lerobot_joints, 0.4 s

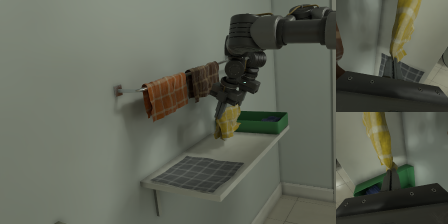R joints 98 17 -110 83 -63 -13 65, 671 -151 982, 41 0 -91, 91 1 41, 2. L joints 95 4 -107 72 -67 -13 69, 669 52 981, 41 0 -91, -91 -1 -41, 2. Torso joints 784. Base. Camera 41 1253 1339, 57 -79 -23, -82 -56 -12
{"right_j1.pos": 97.8, "right_j2.pos": 17.2, "right_j3.pos": -110.3, "right_j4.pos": 82.8, "right_j5.pos": -62.9, "right_j6.pos": -12.6, "right_j7.pos": 64.9, "right_grip.pos": 2, "left_j1.pos": 95.4, "left_j2.pos": 3.6, "left_j3.pos": -106.6, "left_j4.pos": 72.4, "left_j5.pos": -67.5, "left_j6.pos": -12.9, "left_j7.pos": 69.5, "left_grip.pos": 2, "t1.pos": 784.2, "forward.pos": 0.0, "left.pos": 0.0, "turn_left.pos": 0.0}

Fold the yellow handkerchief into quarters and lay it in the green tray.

{"right_j1.pos": 94.3, "right_j2.pos": 17.9, "right_j3.pos": -111.8, "right_j4.pos": 83.5, "right_j5.pos": -57.3, "right_j6.pos": -20.6, "right_j7.pos": 63.7, "right_grip.pos": 3, "left_j1.pos": 93.1, "left_j2.pos": 3.4, "left_j3.pos": -110.2, "left_j4.pos": 73.2, "left_j5.pos": -61.8, "left_j6.pos": -19.1, "left_j7.pos": 69.9, "left_grip.pos": 0, "t1.pos": 783.2, "forward.pos": 0.0, "left.pos": 0.0, "turn_left.pos": 0.0}
